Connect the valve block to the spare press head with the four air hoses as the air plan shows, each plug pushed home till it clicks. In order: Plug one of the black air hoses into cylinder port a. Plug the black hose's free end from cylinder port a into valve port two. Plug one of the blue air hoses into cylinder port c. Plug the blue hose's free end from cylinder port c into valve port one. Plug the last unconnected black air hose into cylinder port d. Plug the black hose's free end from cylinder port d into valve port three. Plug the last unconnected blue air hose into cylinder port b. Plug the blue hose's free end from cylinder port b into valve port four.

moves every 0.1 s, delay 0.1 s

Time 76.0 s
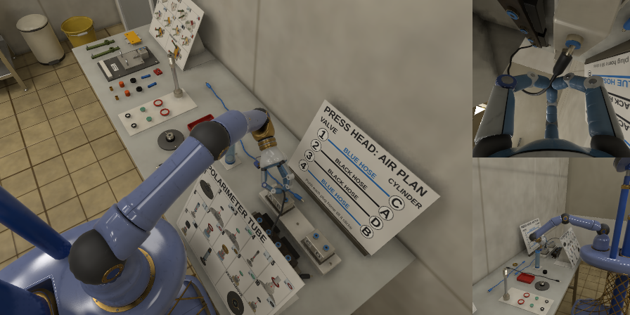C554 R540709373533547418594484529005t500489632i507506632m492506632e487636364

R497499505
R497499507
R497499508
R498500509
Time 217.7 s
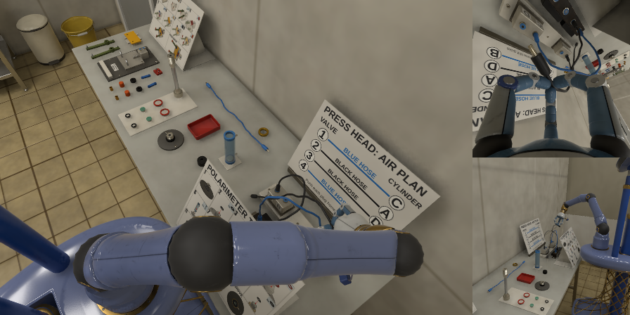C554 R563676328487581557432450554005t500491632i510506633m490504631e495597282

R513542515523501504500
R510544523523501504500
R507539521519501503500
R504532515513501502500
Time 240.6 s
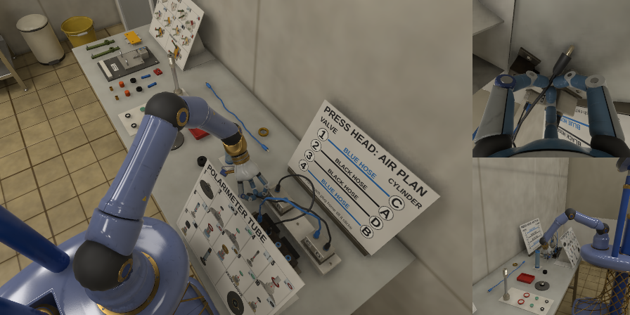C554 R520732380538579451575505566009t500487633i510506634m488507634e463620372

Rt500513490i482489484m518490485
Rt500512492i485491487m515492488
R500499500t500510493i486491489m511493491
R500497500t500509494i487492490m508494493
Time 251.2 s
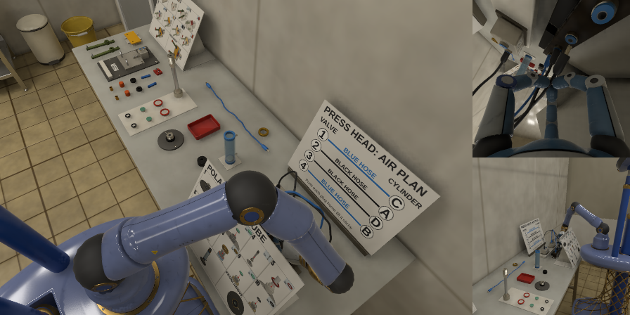C554 R531714340455561565417500444005t500488633i509506632m492506632e508615315

hold
R502502501
R503503501
R503502501
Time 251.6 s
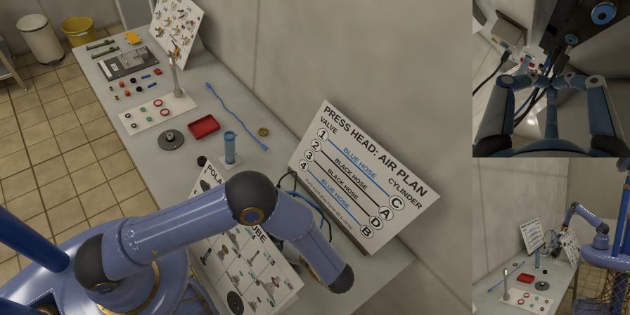C554 R532714340455561565417500444005t500488633i509506632m492506632e509616316

hold
R500500500
hold
hold
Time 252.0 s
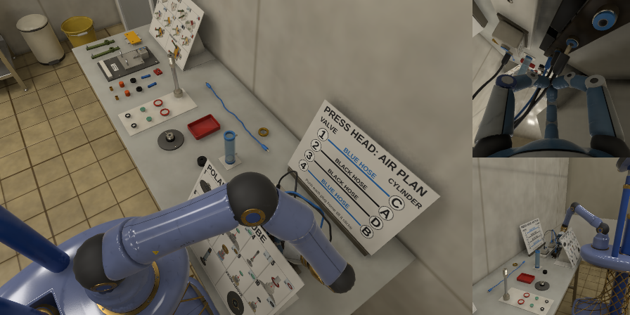C554 R532715341455561565417500444005t500488633i509506632m492506632e509616316

R498501501
R497503501
R497504502
R497504502
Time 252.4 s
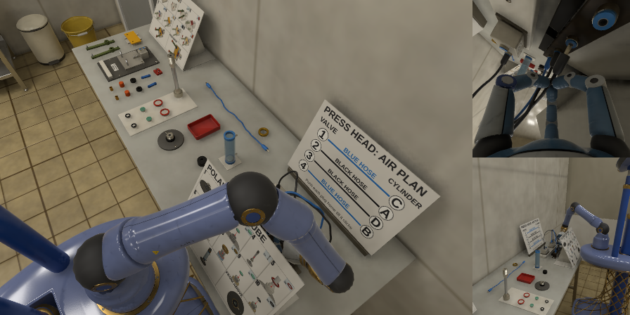C554 R532716341455561565417500444005t500488633i509506632m492506632e509617316

R496503502
R497503502
R497502502
R497502502
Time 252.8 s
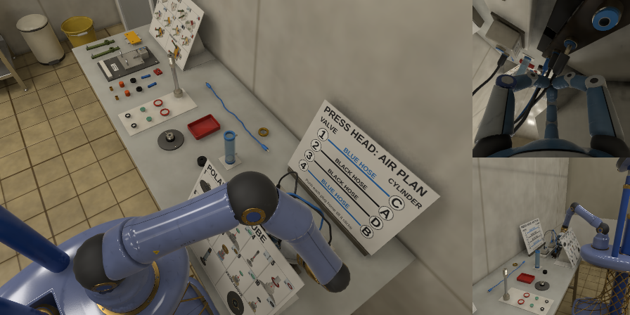C554 R530717342455561565417500444005t500488633i509506632m492506632e509617316

R498502501
R499501501
R500500500
R501500498
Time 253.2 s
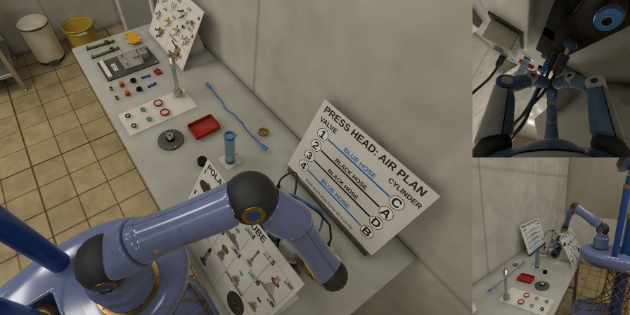C554 R530718342455561565417500444005t500488633i509506632m492506632e509617317

R503500496
R505500495
R506500494
R506500493
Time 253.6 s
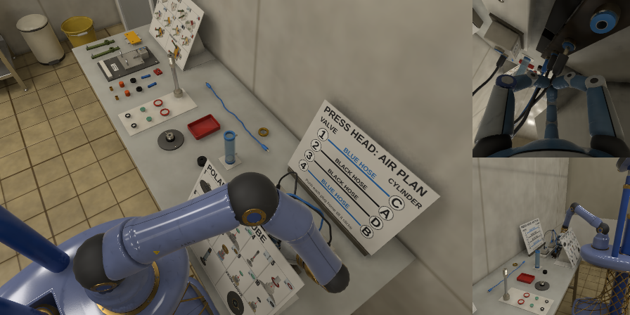C554 R531718341455561565417500444005t500488633i509506632m492506632e510618316

R504502495
R502503498
R501504499
R500505500m505496496
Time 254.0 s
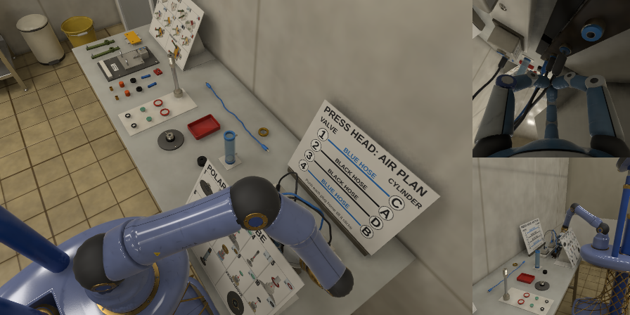C554 R532718339455561565417500444005t500488633i509506632m492506632e510619315

hold
R500502500
hold
Ri494496497
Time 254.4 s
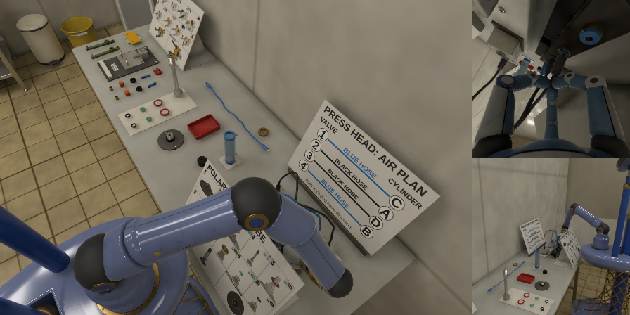C554 R532719339455561565417500444005t500488633i509506632m492506632e511619315

Rt500506497
hold
hold
Rt500505497i495496496
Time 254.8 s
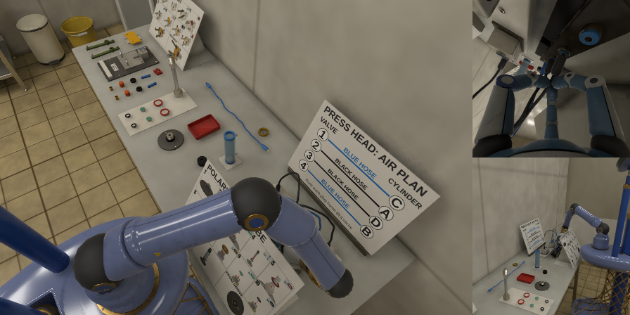C554 R532719339455561565417500444005t500489633i509506632m492506632e511619315

Ri495497496
Rt500499498i500500498m499499498
Rt500491499i508504500m491504500
Rt500487501i512506501m487506501
Rt500488501i513507502m487506501
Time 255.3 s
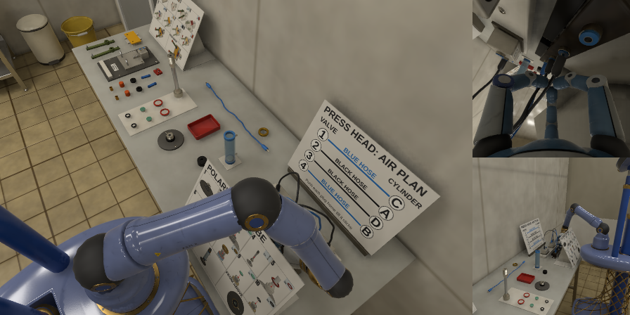C554 R532719339455561565417500444013t500484632i511507631m489507632e511620315

Rt500494501i508504501m492504501
Rt500498500i503502500
hold
R500500500497500498500
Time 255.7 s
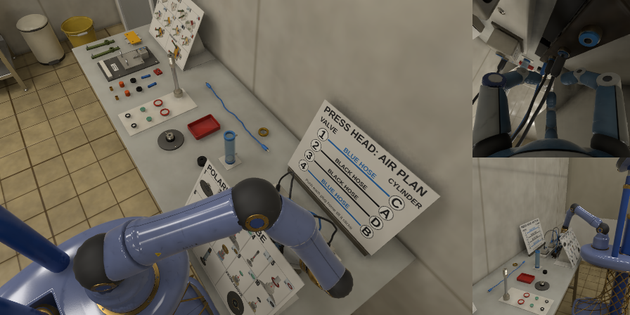C554 R532720339455561565417500444034t500475633i521512633m479512633e511620315

R500500500488500492500
R501499500479500486500e475469531
R501498500475500484500
R501499499474500483500
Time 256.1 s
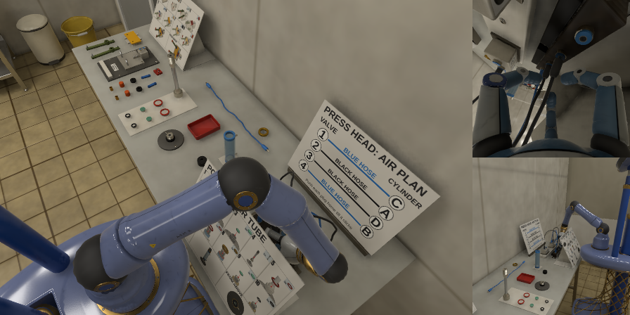C554 R533720338465578552417500444034t500475633i521513632m478512633e506613321

R502500499474500483500
R501500500474499483500
R501501500475499484500
R501504500478500486500
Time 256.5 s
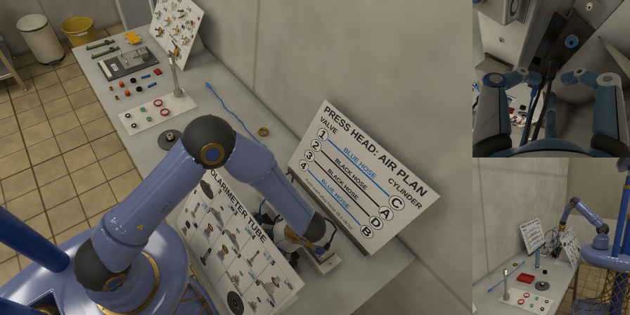C554 R534721337487597520417500444034t500475633i521513632m478512633e490602336

R501508500484500490500
R500512501490499494500
R500515500
R500515500
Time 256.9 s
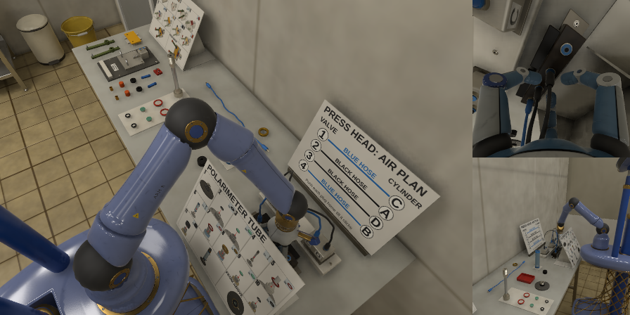C554 R535724336499600500417500444034t500475633i521513632m478512633e482602347

R500509500
R500503500
hold
hold
hold
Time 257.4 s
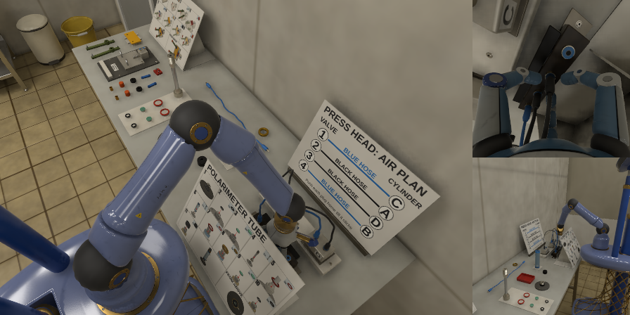C554 R535728336500600500417500444034t500475633i521513632m478512633e483604348

hold
R500500501t500505500i498498500m503499500
Rt500507500i496497500m505497500
hold
Rt500504500i496498500m505497500
Rt500503500i496498500m505497500
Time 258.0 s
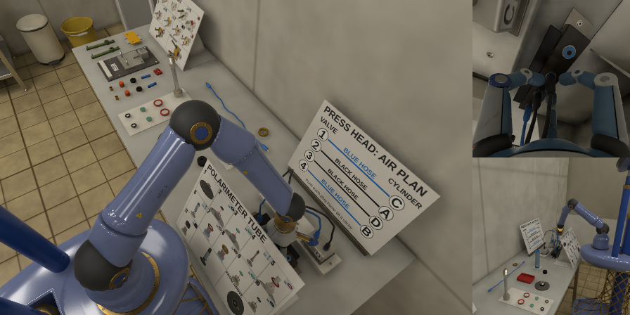C554 R535728337499600500417500444025t500481633i518510632m482510633e483604348

Rt500503500i496498500m505497500
Rt500504499i496498500m505497499
Rt500504499i496498500m505497499
Rt500499500i496498500m505497500
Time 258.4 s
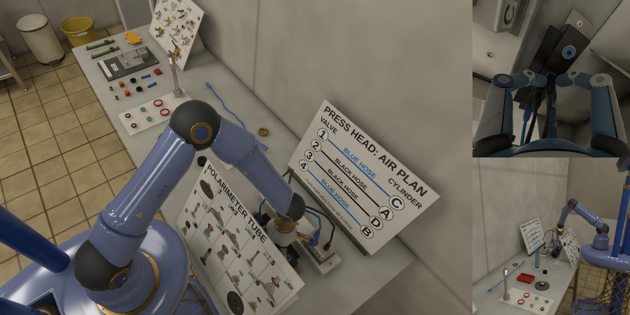C554 R535728337499600500417500444015t500484633i514508632m487507633e483604348

Ri496497500m499500500
Rt500503498i497498497m504498497
Rt500510494i489494491m512494490
Rt500516489i483490484m519490483
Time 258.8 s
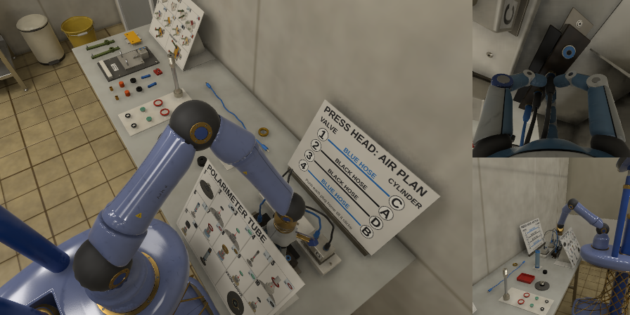C554 R535728337499600500417500444012t500484633i511506633m488506633e483604348

R500501500t500511493i486492489m515492488
R500503500
R500506500t500511493i485492488m514491488
R499508501t500513491i483491486m516490486
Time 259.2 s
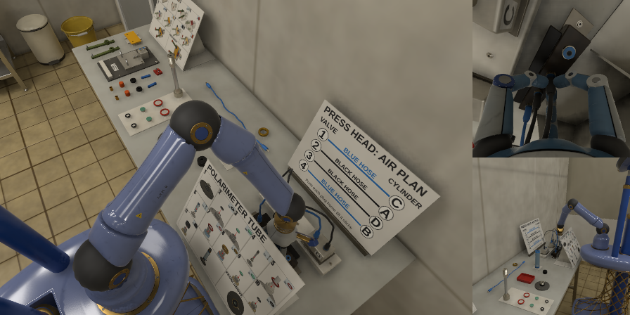C554 R535728337500600500417500444009t500486632i511506632m490506632e483605348

R499509501t500514490i481490484m518489484
R499511501500500500500t500515489i480489483m519488483
R499510500t500515490
R499510500i481489483
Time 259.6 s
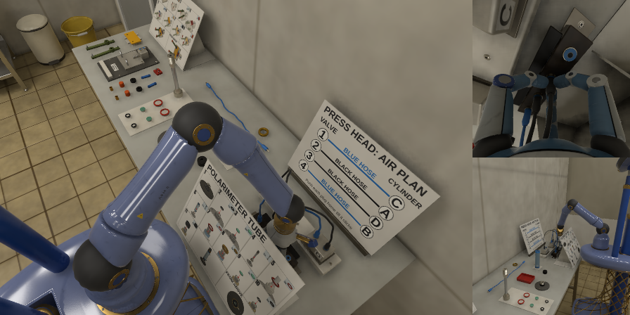C554 R535730337500600500417500444009t500487631i511506631m490506631e484606348

R499511501
hold
hold
R500507499
R501505498
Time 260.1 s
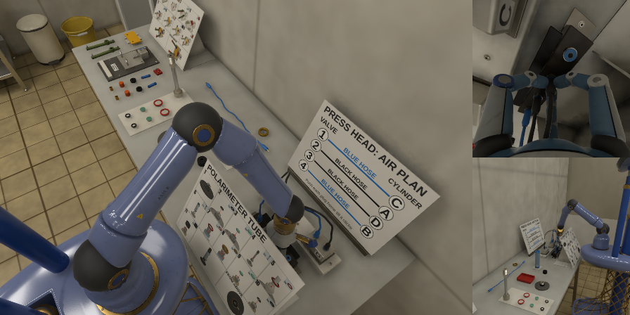C554 R535730337500600500417500444010t500486631i512506630m490506631e484606348

R501506498
R501508498
R501510498
R500512498
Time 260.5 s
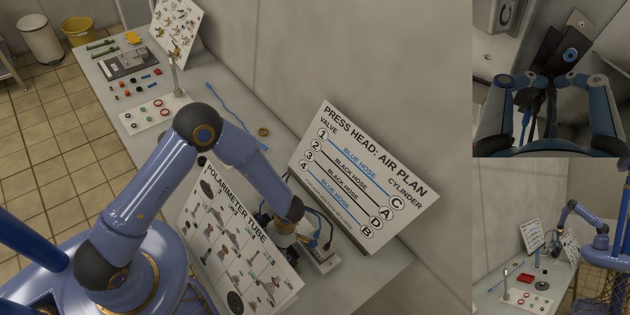C554 R535730337500600500417500444010t500486631i512506630m490506631e485606348

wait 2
R501508498
R501505498
R501503498
R501501498
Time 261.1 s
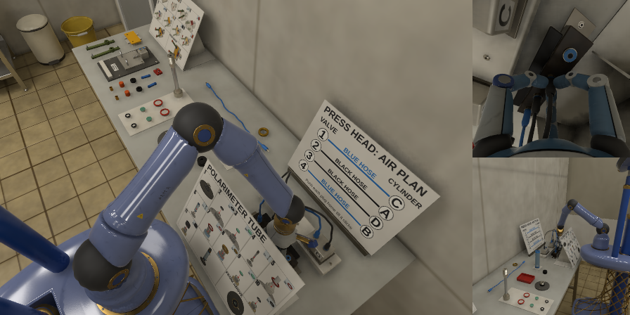C554 R535730337500600500417500444010t500486631i511506630m490506631e485606348

R501500498
R501499498
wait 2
R501502498
R501504498t500512492i485492488m516491487
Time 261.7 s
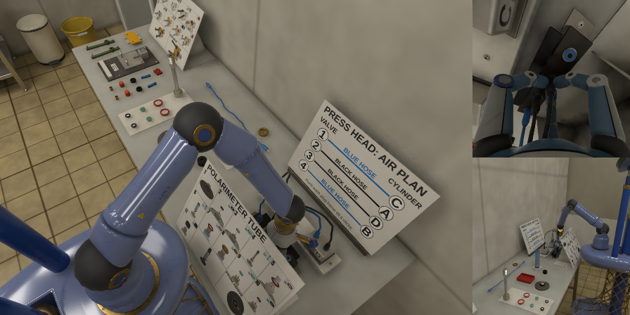C554 R535730336500600500417500444009t500486632i511506631m490506631e484606348

Rt500504498i494497497m506497497
R501501498t500499500i500500501m500500501
R500493498t500498500i501501500m499501500
R500482498t500498500i502501500m498501500
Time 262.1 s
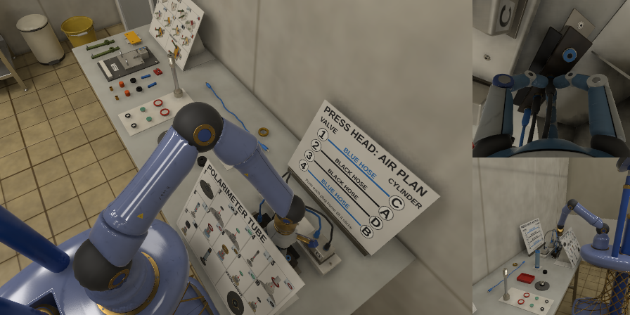C554 R535730336500600500417500444011t500485632i511506632m489506632e484606348

R501475495t500498500i503501500m499501499
R501474491t500495500i506503500m495503499
R501475485t500489500i510506501m490506500
R501475479t500485502i514509502m486508501
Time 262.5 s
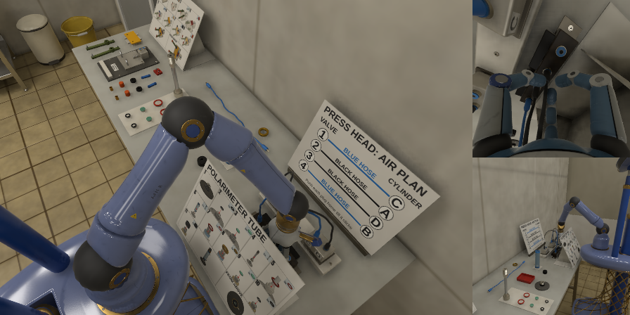C554 R535720333500600500417500444019t500481632i515508631m486509632e481600346

R501474475t500485505i516510508m484509507
R502476476t500486510i514508510m486508510
R501485485m490506509
R500495495499500500500t500495505m495503505
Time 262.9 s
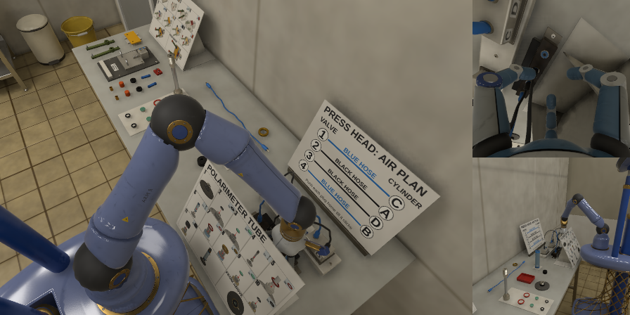C554 R536710324500600501417500444058t500463640i532519640m468519640e478594340

hold
Rt500497501
Rt500500499
R502497498t500503497i498499497m502498497
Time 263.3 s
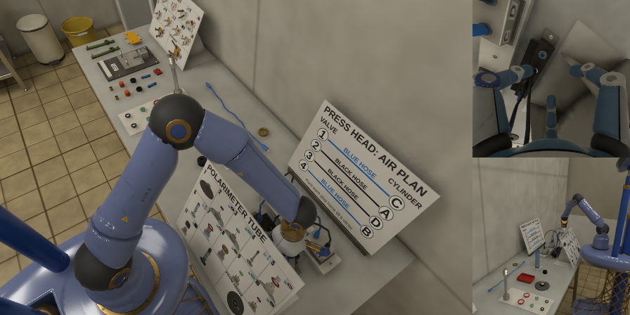C554 R536709324500600499417500444065t500459643i535520642m465520643e478593340

R511490487t500509493i493496490m507496490
R520480475t500512491i490494491m510494491
R522470472i491495493m509495493
R519462477i497498498m503498498
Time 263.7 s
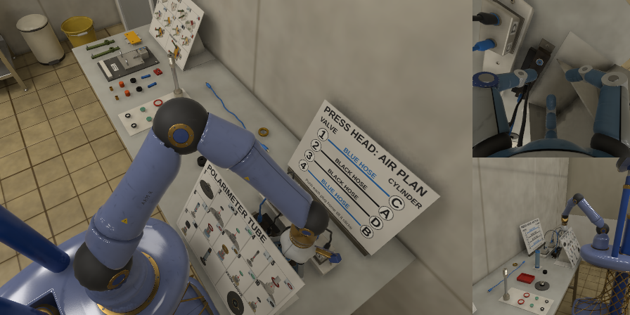C554 R542704317500600499417500444046t500469635i527515634m473516634e480593337

R514453485t500502498i498499499m503499499
R512445490t500499503i494497497m507496497
R510441493t500493504i499500500m501499500
R508442496t500500499
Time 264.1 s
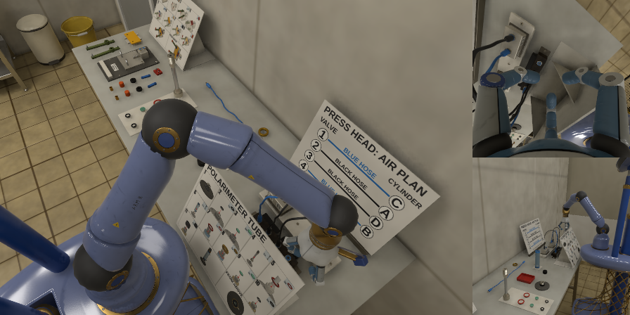C554 R548682311500600500417500444037t500472635i522513631m478513632e477588332

R504448509500497501500t500503497
R499454523500493501500
R496462528499481500500t500502499e486493501
R495470527500470500500
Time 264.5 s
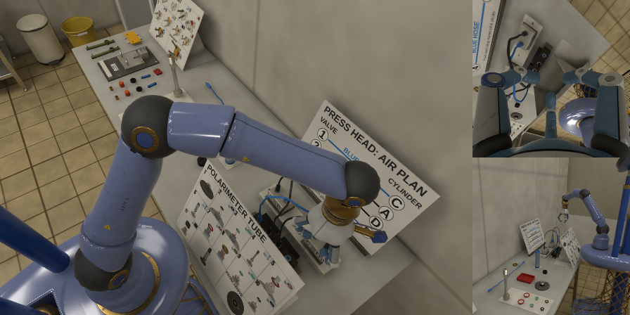C554 R549659317500600500425500433038t500473633i523514632m477513633e470583329

R496474526500464501500
R496475526500462501500
R494482529500462500500
R493492531501462500500
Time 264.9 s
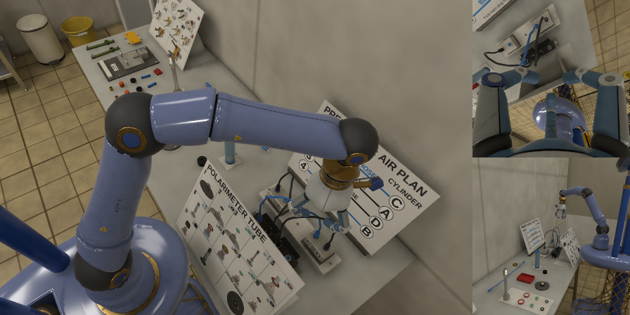C554 R547650327500600499464500407038t500473633i523514632m477513633e467581327

R492498533501462499500
R491502534502463499500
R490503535502463498500
R491503535501463498500
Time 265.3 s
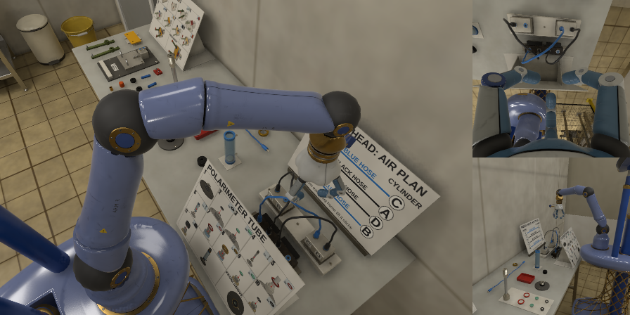C554 R543650341502600501519501402038t500473633i523514632m477513633e463579326

R492503535501463497500
R492503534501463497500
R491503534502463497500
R491503534501463497500
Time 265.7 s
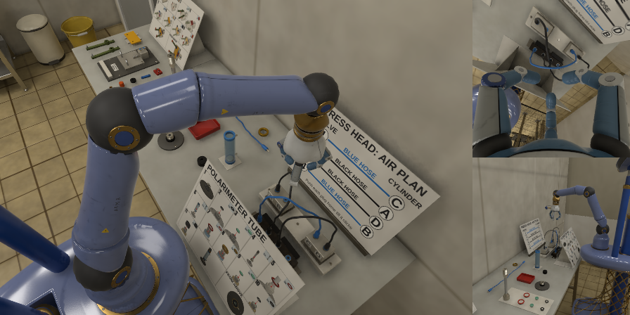C554 R539651356504600504568500427038t500473633i523514632m477513633e461578327

R491504535501462497500
R491504535501463497500
R491504534500463497500
R492506533500463496500
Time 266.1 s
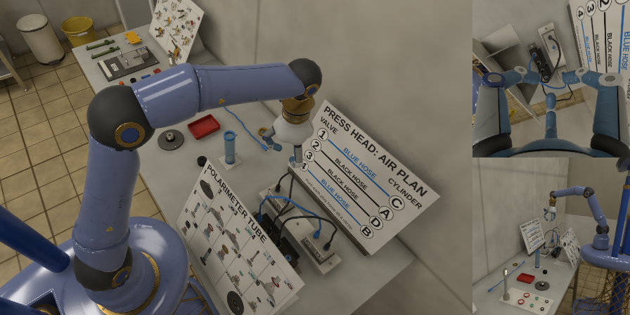C554 R535653371506600507596496474038t500473633i523514632m477513633e461579328

R494511532500463495500
R495515530500463495500
R497519528500463495500
R498522527499463495500
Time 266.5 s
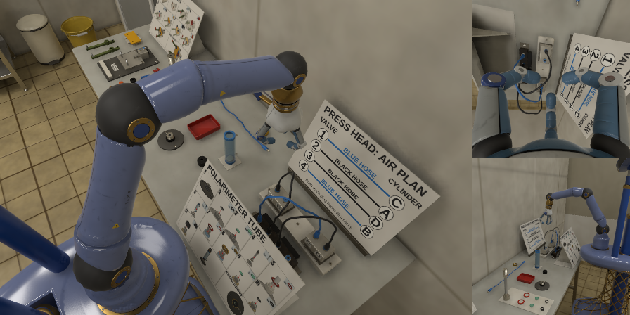C554 R533658384508599510595490528038t500473633i523514632m476513633e462581332

R498524526499463494500
R498524526499463493500
R498523526499463493500e506509512
R497523527499464494500
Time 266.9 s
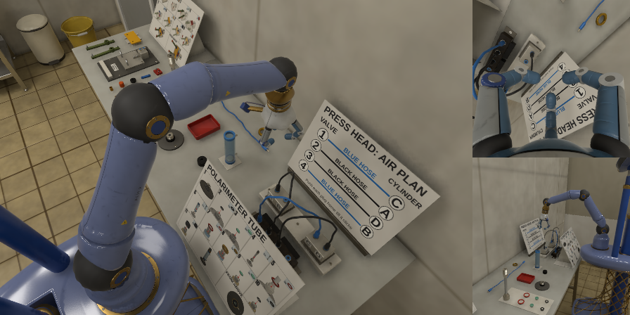C554 R532668396510599513565483574038t500473633i523514632m476513633e466584336

R497523527499464494500
R498523527498463493500
R499523527497463493500
R498523527497463494500
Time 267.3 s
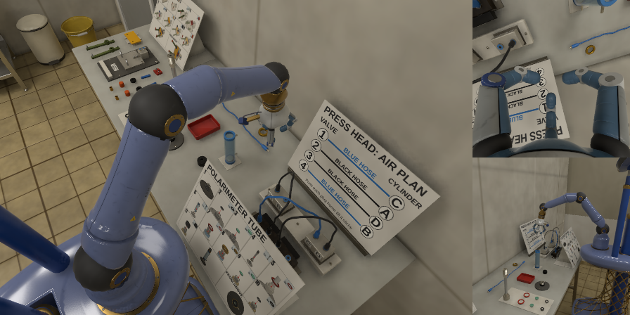C554 R531678407512598516515483597038t500473633i523514632m476513633e469590342

R498523526497464494500
R498524526496463493500
R499523526496464493500
R499524526496464494500
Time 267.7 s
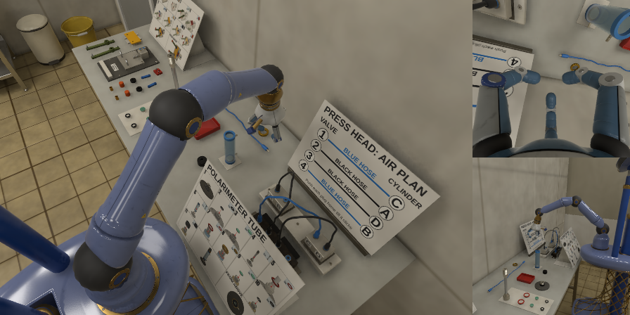C554 R530688419512598516461490591038t500473633i523514632m476513633e475598348

R500526525497465494500
R501530524497468494500
R502536526498477496500
R503543530499487498500
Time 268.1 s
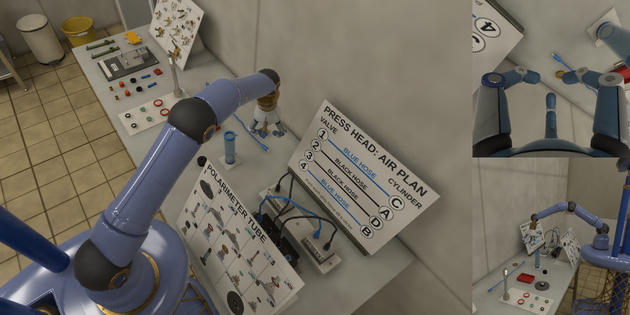C554 R530700430512598516422499562038t500473633i523514632m476513633e480609355

R503548531
R503551527
R502549517
R501544507
